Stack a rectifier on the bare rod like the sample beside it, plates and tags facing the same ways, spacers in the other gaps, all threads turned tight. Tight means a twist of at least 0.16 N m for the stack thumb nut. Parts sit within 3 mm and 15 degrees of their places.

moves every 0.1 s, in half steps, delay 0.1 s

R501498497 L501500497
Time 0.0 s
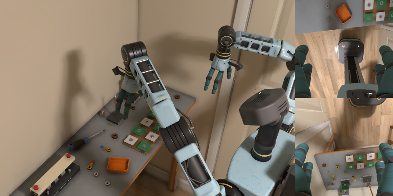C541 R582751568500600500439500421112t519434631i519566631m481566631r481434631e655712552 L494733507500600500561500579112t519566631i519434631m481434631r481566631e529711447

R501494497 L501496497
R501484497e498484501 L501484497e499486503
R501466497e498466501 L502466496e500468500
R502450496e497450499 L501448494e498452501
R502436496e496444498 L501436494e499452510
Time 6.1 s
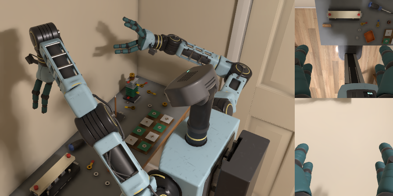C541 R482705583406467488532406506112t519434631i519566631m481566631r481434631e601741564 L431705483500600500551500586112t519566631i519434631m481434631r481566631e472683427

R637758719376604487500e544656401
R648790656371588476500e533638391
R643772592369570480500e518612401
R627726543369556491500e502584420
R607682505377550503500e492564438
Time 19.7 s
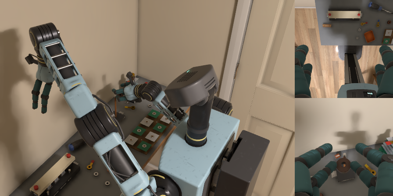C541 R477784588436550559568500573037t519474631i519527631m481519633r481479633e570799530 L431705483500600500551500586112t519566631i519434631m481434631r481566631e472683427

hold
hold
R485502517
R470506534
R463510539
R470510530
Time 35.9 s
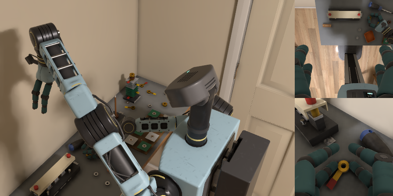C541 R443827533417550474470500595012t519486631i519514631m481517632r481481632e564789546 L431705482500600500551500586112t519566631i519434631m481434631r481566631e472683427

Rt500506500i500495500
Rt500506500i500495500
Rt500505500i500495500
Rt500501499i500498499m500497499r500505498
Rt500503498i500494497m500493498r500509497
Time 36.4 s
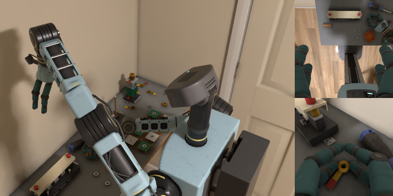C541 R443827533417550474470500595000t519494632i519508632m481517631r481481632e564789546 L431705482500600500551500586112t519566631i519434631m481434631r481566631e472683427

Rt500502498i500496497m500495498r500507497
Rm500495499r500507498
hold
hold
R502490499
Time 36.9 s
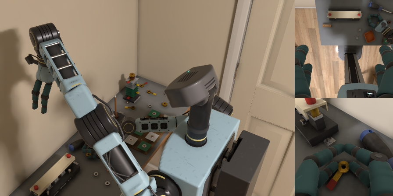C541 R443827533417550474470500595000t519494630i519507630m481516631r481482631e564789546 L431705482500600500551500586112t519566631i519434631m481434631r481566631e472683427

R502476499502502499500
R504452507500510500500
R512434518500522500500
R527428540500544500500m500495498
R537430562500568500500
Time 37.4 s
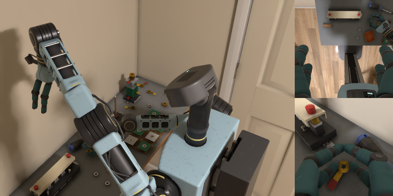C541 R443821535416550478475500597000t519494630i519507630m481517631r481483631e566789546 L430705483500600500551500586112t519566631i519434631m481434631r481566631e472683427

R544434581501584502500
R547436591501594502500
R550438596501598502500
R550440596500600500500e453540401
R551440594502598499500e433524417
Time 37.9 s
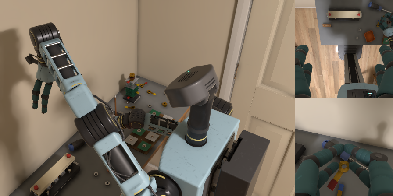C541 R452806552418550527531500595000t519494630i519507630m481517631r481483631e571798530 L431705482500600500551500586112t519566631i519434631m481434631r481566631e472683427

R549440592502598499500e414510437
R548440590502598499500e402498455
R548440590503596501500e391484474
R545442585503592501500e391472491
R539446577502584499500e395464505
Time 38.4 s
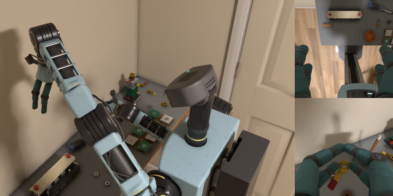C541 R464794574456550574586500551000t519494630i519507630m481517631r481483631e554801518 L431705482500600500551500586112t519566631i519434631m481434631r481566631e472683427

R531456561500568500500e412462513
R523466545500550500500
R514480524500530500500
hold
R503496501
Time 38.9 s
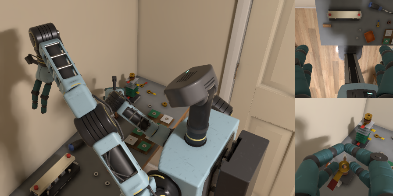C541 R471785588494550586600500506000t519494630i519507630m481517631r481483631e538794519 L430705483500600500551500586112t519566631i519434631m481434631r481566631e472683427

hold
R502498499
R501500502
R501502519
R497504536
R497506543500502500500
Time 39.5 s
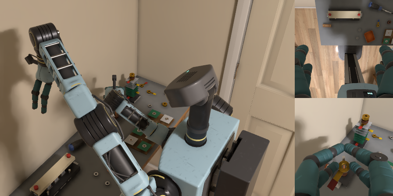C541 R471785589496550586600500504000t519494630i519507630m481517631r481483631e537794520 L431705482500600500551500586112t519566631i519434631m481434631r481566631e472683427

R498508537
R500510522
R502510511
R502508503
R502510499
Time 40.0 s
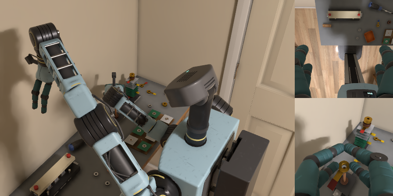C541 R470787596497550586600500503000t519494630i519507630m481517631r481483631e536792523 L431705483500600500551500586112t519566631i519434631m481434631r481566631e472683427

R502512499
R502516499
R502520499
R503530498
R503554498
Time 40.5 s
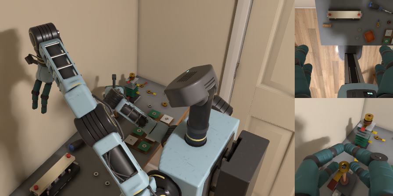C541 R470790596497550586600500503000t519494630i519507630m481517631r481483631e537793522 L431705482500600500551500586112t519566631i519434631m481434631r481566631e472683427

R502576499
R502592499e521512496
R502598499
R503600498
R502596499
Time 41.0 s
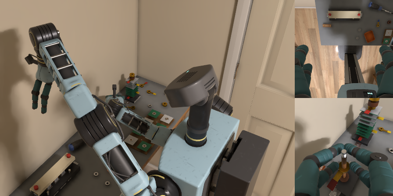C541 R470806596497550587600500503000t519494630i519507630m481517631r481483631e541796520 L431705482500600500551500586112t519566631i519434631m481434631r481566631e472683427

R502570499
R502542499
R502518499
R502506499500500500500
hold
